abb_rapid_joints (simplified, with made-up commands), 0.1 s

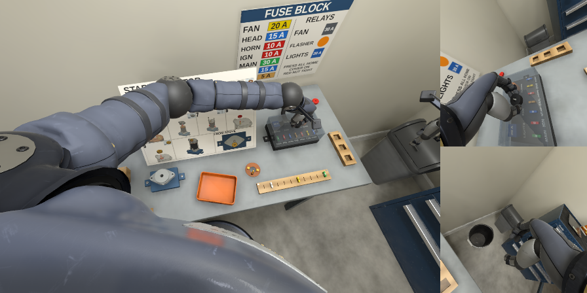R joints 82 55 -108 78 51 -51 79, 635 -431 159, -1 0 -100, 84 -54 -1, 38, tips 15 20 124, 24 73 125, 6 73 125, -10 40 66, -21 39 60. L joints 58 7 -82 66 40 -46 34, 602 -78 89, 0 -1 -100, -82 57 -1, 21, tips 15 -28 124, 24 -64 125, 6 -64 125, -10 -43 56, -22 -42 51. Torso joints 857. Base. Head 23 63. Camera 109 24 708, 42 18 -89, 39 -92 0
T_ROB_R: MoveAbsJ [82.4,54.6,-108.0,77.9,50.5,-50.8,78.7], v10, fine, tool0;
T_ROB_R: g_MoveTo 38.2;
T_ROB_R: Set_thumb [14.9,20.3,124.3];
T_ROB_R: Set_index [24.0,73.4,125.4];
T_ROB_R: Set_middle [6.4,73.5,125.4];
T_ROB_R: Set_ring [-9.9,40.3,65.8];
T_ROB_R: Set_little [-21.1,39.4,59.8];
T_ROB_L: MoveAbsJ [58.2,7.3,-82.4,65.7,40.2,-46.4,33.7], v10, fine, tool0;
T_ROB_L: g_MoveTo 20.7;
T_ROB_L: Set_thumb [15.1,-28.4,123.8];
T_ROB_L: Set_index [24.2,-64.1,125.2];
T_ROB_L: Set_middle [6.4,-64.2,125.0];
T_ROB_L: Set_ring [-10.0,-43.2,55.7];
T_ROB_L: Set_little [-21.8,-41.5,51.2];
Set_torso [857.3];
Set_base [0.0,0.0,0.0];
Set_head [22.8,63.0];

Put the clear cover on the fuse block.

T_ROB_R: MoveAbsJ [82.3,54.6,-108.0,77.9,50.5,-50.8,78.7], v10, fine, tool0;
T_ROB_R: g_MoveTo 37.8;
T_ROB_R: Set_thumb [15.5,19.8,124.5];
T_ROB_R: Set_middle [6.3,72.9,125.3];
T_ROB_R: Set_ring [-10.0,40.6,65.4];
T_ROB_R: Set_little [-20.7,39.5,59.8];
T_ROB_L: MoveAbsJ [58.6,7.3,-83.4,65.7,40.4,-45.9,34.4], v40, fine, tool0;
T_ROB_L: g_MoveTo 6.0;
T_ROB_L: Set_thumb [17.4,-51.8,115.7];
T_ROB_L: Set_index [22.0,-50.8,121.1];
T_ROB_L: Set_middle [5.8,-52.7,119.8];
T_ROB_L: Set_ring [-10.1,-43.4,55.2];
T_ROB_L: Set_little [-21.3,-41.1,51.7];
Set_head [22.7,62.9];
